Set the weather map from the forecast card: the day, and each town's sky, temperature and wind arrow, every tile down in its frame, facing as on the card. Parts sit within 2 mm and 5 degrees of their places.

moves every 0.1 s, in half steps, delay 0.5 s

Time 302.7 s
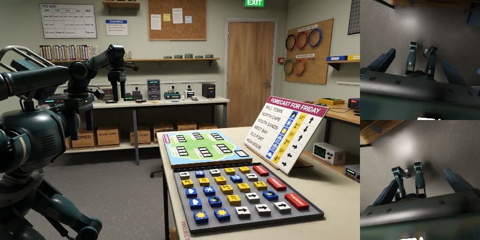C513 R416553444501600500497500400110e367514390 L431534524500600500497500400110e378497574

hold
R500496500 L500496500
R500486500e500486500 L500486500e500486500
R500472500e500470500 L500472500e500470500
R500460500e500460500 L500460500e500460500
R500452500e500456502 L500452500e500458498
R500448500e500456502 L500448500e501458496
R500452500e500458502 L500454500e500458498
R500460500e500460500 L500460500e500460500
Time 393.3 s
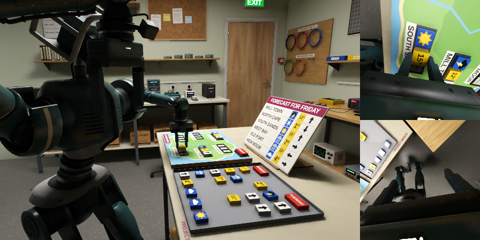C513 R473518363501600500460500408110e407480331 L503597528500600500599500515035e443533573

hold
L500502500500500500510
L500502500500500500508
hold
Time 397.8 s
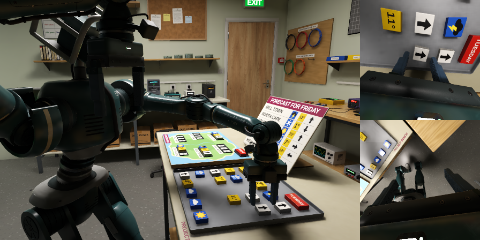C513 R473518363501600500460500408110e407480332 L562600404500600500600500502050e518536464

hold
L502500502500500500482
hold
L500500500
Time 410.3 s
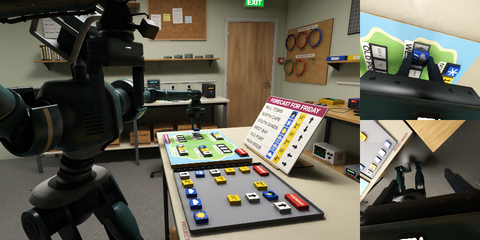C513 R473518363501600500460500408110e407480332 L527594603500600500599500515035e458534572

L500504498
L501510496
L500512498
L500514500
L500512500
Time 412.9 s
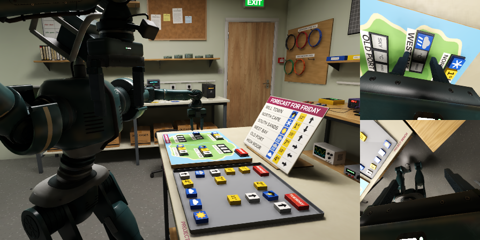C513 R473518363501600500460500408110e407479331 L527592593500600500599500515050e456533572

L511500371e540500495
L511500371
L512500374
L512500374500500502500
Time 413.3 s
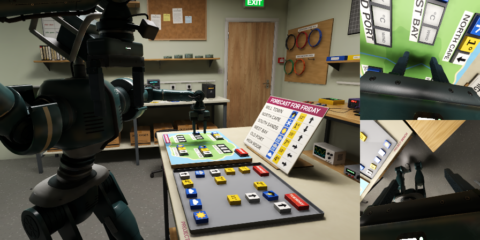C513 R473518363501600500460500408110e407479331 L529592567501600501599499514050e454533572

L510500373
L510500373
L510500373
L512500374
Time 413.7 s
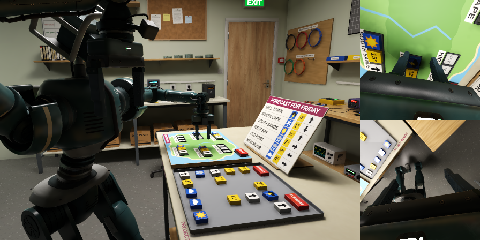C513 R473518363501600500460500408110e407479331 L531592539501600501599499514050e462533571

L512500374
L512500374e592484427
L510500373e588482417
L512502374e582484410
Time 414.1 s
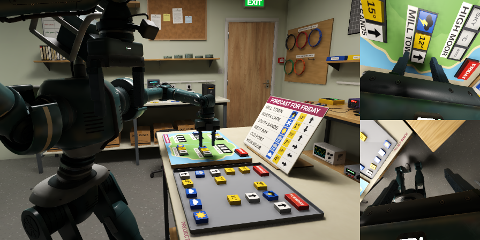C513 R473518363501600500460500408110e407479331 L533592511500600501599500514050e479530566

L511510377500502500500
L510518385
L506526409
L506528436
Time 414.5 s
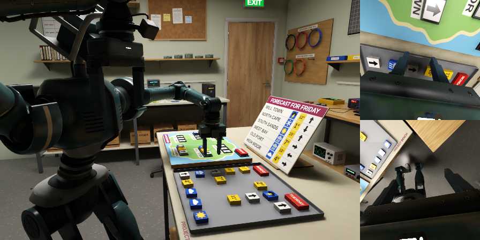C513 R473518363501600499460500408110e407478331 L536592484500600501599500514050e500527552

L504524464
L501516486
L500508498
hold
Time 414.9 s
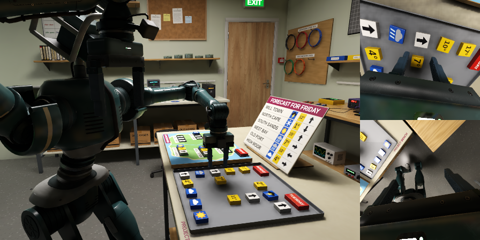C513 R473518363501600500460500408110e407479331 L538595459500600501599500513050e516526531

hold
hold
hold
L502506500
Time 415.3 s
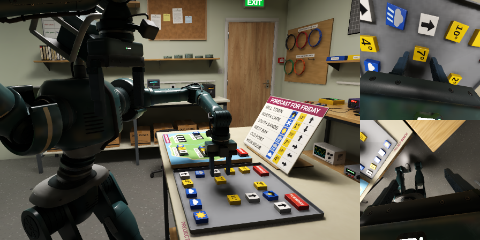C513 R473518363501600500460500408110e407479331 L538599452500600501599500513050e520528523

L502514500500498500500
L502520500
L500520500500498500495
L500516500
L500512500
hold
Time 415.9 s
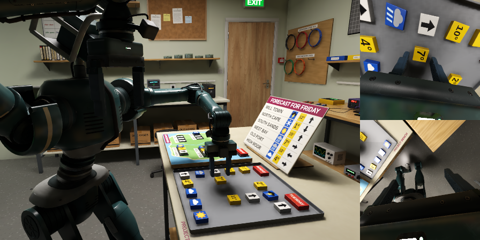C513 R473518363501600500460500408110e407479331 L538600452500600500599500513050e520528523

L500502500
L500500500500500500482
hold
hold
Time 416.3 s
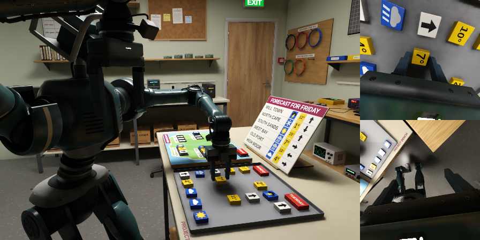C513 R473518363501600500460500408110e407479331 L538604452500600500599500515045e520530522

hold
hold
hold
L500492500
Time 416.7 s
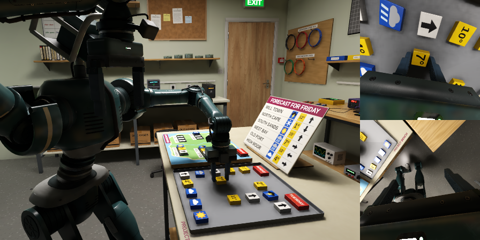C513 R473518363501600500460500408110e407479331 L538605452500600500599500515036e520530522

L500480500
L500466502
L500456510
L497454532
L495458556
L493472587e457488581
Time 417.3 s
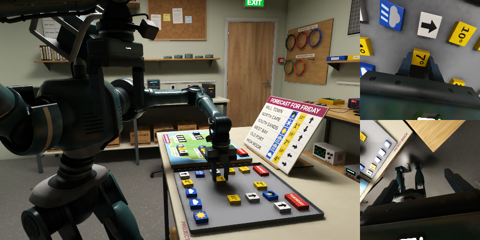C513 R473518363501600500460500408110e407479331 L538604452500600500599500515035e520530522

L491484611500500500500e442494592
L489494623e429504597
L490500625e420512593
L490502627e411512584
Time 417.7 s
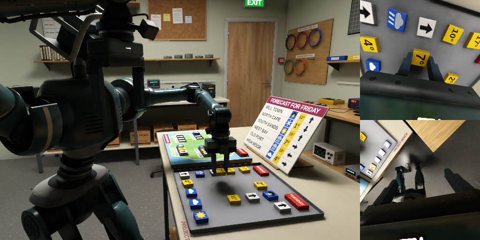C513 R473518363501600500460500408110e407479331 L538596455500600500599500515035e519527526

L489502629
L490500627
L490500627
L489500629
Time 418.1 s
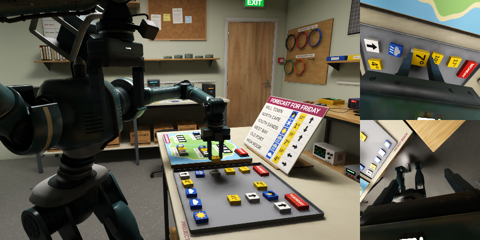C513 R473518363501600500460500408110e407479331 L537591477500600500599500515035e507526545

L489502629
L490502627500500500500e419516525
L490500627e431516517
L490500627e438512513
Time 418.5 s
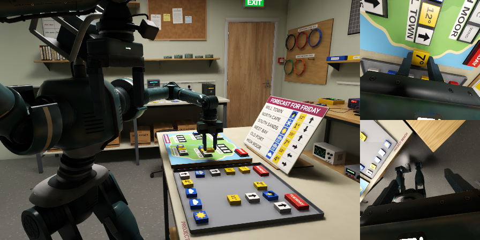C513 R473518363501600500460500408110e407479331 L535592504500600500599500515035e487529562

L490500627e451510507
L490500627
L490502627
L490502625
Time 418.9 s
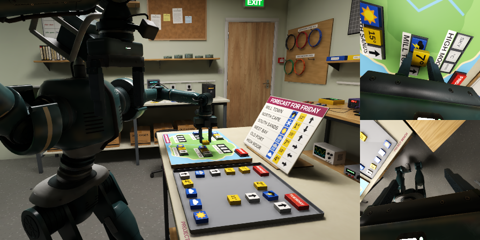C513 R473518363501600500460500408110e407479331 L533592529500600500599500515035e468532570

L492502619e492500500
L493506605e504506499
L494512583
L497516551
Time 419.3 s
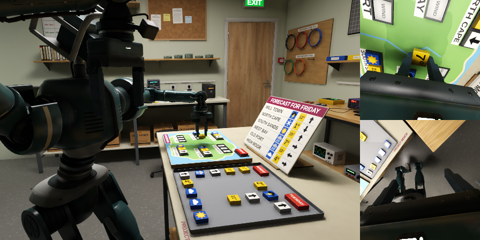C513 R473518363501600500460500408110e407479331 L531591556500600499599500515035e456534572

L501516525
L502514509
L502510502
hold
